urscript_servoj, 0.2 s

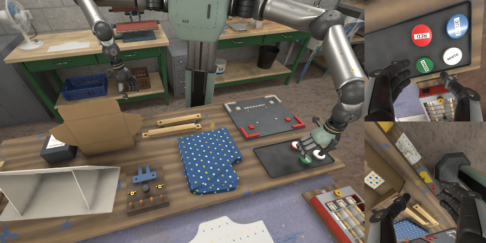R joints 106 67 -123 122 -63 2 -37, 416 -293 148, 0 17 -98, -100 0 0, 62, tips 0 -41 145, 23 39 147, 0 39 147, -23 39 147. L joints 89 60 -122 55 -61 18 10, 522 616 73, 1 0 -100, -17 98 -1, 62, tips 0 40 145, 23 -39 147, 0 -39 146, -23 -39 146. Torso joints 865. Base. Camera 1103 202 717, -68 -20 -71, -27 96 -1
servoj([1.8550, 1.1622, -2.1517, 2.1319, -1.0983, 0.0315, -0.6445]) # right
rq_move(130) # right
set_thumb([0.000, -0.041, 0.145]) # right
set_index([0.023, 0.039, 0.147]) # right
set_middle([0.000, 0.039, 0.147]) # right
set_ring([-0.023, 0.039, 0.147]) # right
servoj([1.5502, 1.0420, -2.1247, 0.9587, -1.0669, 0.3109, 0.1767]) # left
rq_move(130) # left
set_thumb([0.000, 0.040, 0.145]) # left
set_index([0.023, -0.039, 0.147]) # left
set_middle([0.000, -0.039, 0.146]) # left
set_ring([-0.023, -0.039, 0.146]) # left
set_torso([0.865])
set_base([0.000, 0.000, 0.0000])

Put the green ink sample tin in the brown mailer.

servoj([1.4763, 1.0116, -2.1133, 0.9130, -1.0084, 0.3252, 0.1875]) # left
set_thumb([0.000, 0.041, 0.145]) # left
set_index([0.023, -0.039, 0.146]) # left
set_base([0.000, 0.000, 0.0004])
